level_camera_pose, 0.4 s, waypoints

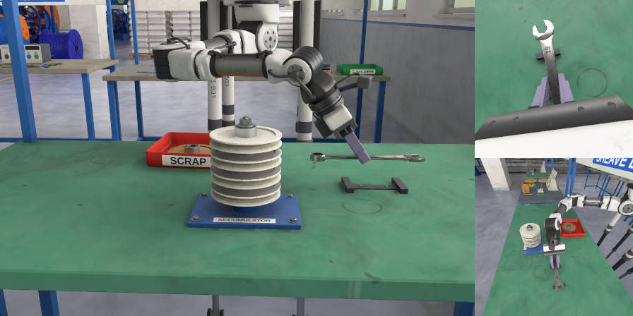R 258 281 907, 58 82 -3, -5 0 -100, 19. Base. Camera 358, 0 30 95, 100 1 0
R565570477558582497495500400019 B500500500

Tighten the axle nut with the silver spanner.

R535545467557582493488500401000
